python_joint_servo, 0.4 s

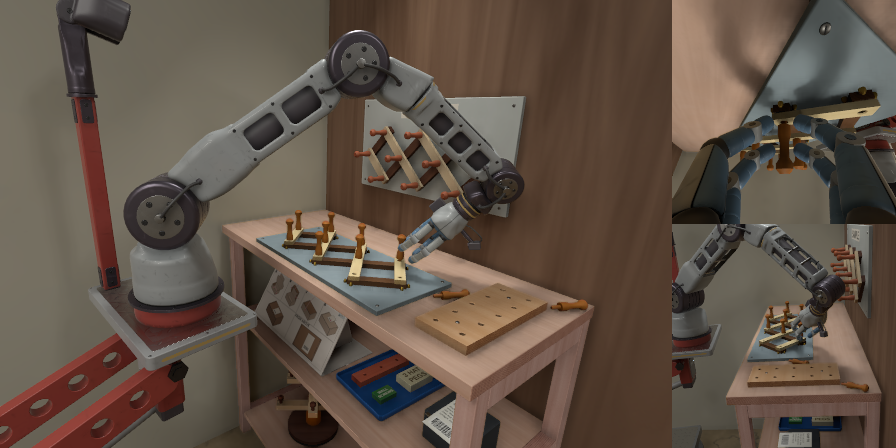R joints 37 47 82 22 90 114, 757 -229 66, -25 65 -72, -93 -37 0, 21, tips 18 -18 146, 18 18 146, -18 19 146, -18 -18 147. Torso joints 375. Base. Camera 18 -700 371, 69 67 -28, 70 -71 2
arm.servo_j([0.640, 0.825, 1.429, 0.377, 1.572, 1.989])
arm.gripper.move(0.021)
arm.move_thumb(0.018, -0.018, 0.146)
arm.move_index(0.018, 0.018, 0.146)
arm.move_middle(-0.018, 0.019, 0.146)
arm.move_ring(-0.018, -0.018, 0.147)
torso.move(0.375)
base.move(0.000, 0.000, 0.000)

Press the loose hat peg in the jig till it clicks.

arm.servo_j([0.637, 0.790, 1.429, 0.331, 1.505, 2.007])
arm.move_index(0.018, 0.019, 0.147)
arm.move_middle(-0.018, 0.019, 0.147)
